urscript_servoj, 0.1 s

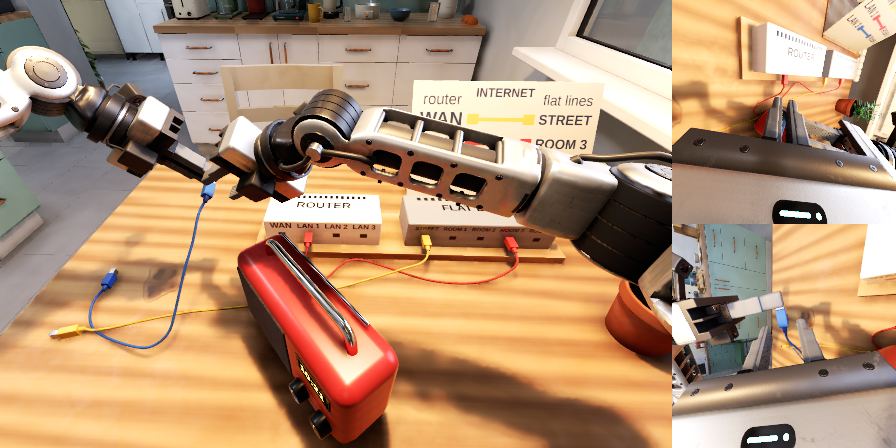R joints 81 6 -81 84 -109 42 -107, 490 203 973, 30 77 -56, 27 -63 -73, 34. L joints 82 63 -76 88 116 -65 20, 529 245 961, 28 -63 -73, -10 -77 63, 7. Torso joints 343. Base. Camera 124 8 1224, 76 7 -65, 9 -100 0
servoj([1.4215, 0.0986, -1.4057, 1.4683, -1.9108, 0.7400, -1.8624]) # right
rq_move(177) # right
servoj([1.4382, 1.0929, -1.3322, 1.5360, 2.0331, -1.1315, 0.3447]) # left
rq_move(239) # left
set_torso([0.343])
set_base([0.000, 0.000, 0.0000])

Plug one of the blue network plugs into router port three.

servoj([1.4136, 0.0634, -1.4127, 1.4203, -1.9112, 0.7272, -1.8783]) # right
servoj([1.4375, 1.0928, -1.3320, 1.5341, 2.0344, -1.1319, 0.3427]) # left
rq_move(255) # left
set_base([0.000, 0.000, -0.0002])
